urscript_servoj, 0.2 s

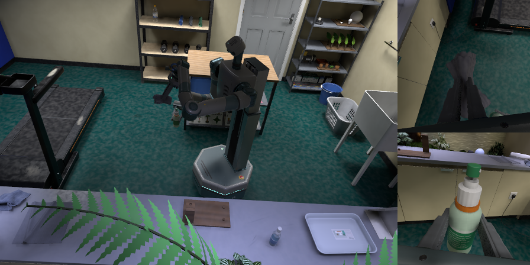R joints -14 17 1 134 -120 63 -39, 458 -122 78, 57 73 -38, 79 -62 0, 52. L joints 89 10 -65 113 -114 116 86, 582 -34 374, 51 -4 -86, -8 -100 -1, 11. Torso joints 685. Base. Camera 1008 1456 1388, -33 -68 -65, -92 38 7
servoj([-0.2471, 0.2922, 0.0229, 2.3429, -2.0916, 1.1075, -0.6772]) # right
rq_move(151) # right
servoj([1.5612, 0.1660, -1.1297, 1.9793, -1.9928, 2.0196, 1.5084]) # left
rq_move(233) # left
set_torso([0.685])
set_base([0.000, 0.000, 0.0000])

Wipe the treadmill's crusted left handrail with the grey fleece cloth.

servoj([-0.2465, 0.2903, 0.0213, 2.3445, -2.0960, 1.1084, -0.6752]) # right
rq_move(170) # right
servoj([1.5593, 0.1725, -1.1270, 1.9844, -1.9897, 2.0118, 1.4926]) # left
rq_move(244) # left
set_base([-0.003, -0.028, -0.1062])
